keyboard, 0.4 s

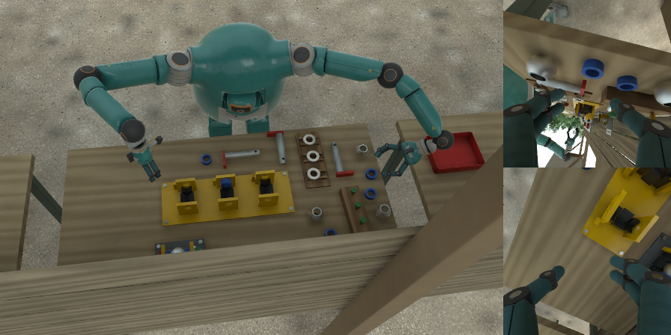R -334 1356 753, -1 100 0, 66 1 -75, 66, tips 0 -42 145, 12 41 147, -12 41 146. L 537 1474 849, -76 64 -7, 21 15 -97, 66, tips 0 42 145, 12 -41 147, -12 -41 147. Base. Camera 1558, 2 87 49, 100 -2 0

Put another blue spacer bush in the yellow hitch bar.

L> d1 f14 w1 i1 q1 j1
